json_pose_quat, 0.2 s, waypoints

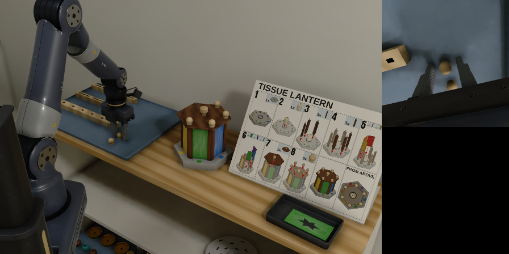R 415 -181 21, 0 0 -100, -60 -80 0, 39. Base. Camera -862 -384 842, 85 -3 -53, -3 -100 1
{"arm": {"position": [0.415, -0.181, 0.021], "rotation": [0.001, 0.949, -0.314, 0.003], "gripper": 0.039}, "base": [0.000, 0.000, 0.000]}

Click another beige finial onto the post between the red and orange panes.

{"arm": {"position": [0.414, -0.181, 0.022], "gripper": 0.000}}
